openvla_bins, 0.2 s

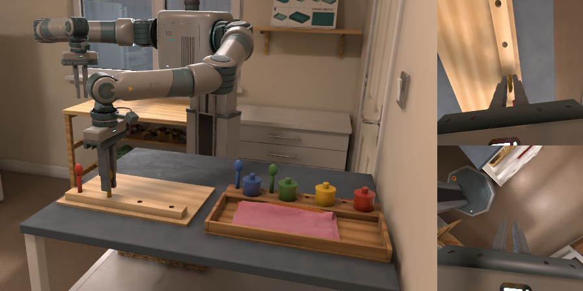R -537 -200 1616, -3 95 30, -89 11 -45, 16. L -291 104 1089, -3 95 31, -29 29 -91, 16. Base. Camera 505, 3 -95 -30

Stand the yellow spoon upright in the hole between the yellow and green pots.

128 128 128 128 128 128 33 128 128 128 128 128 128 17 128 128 128
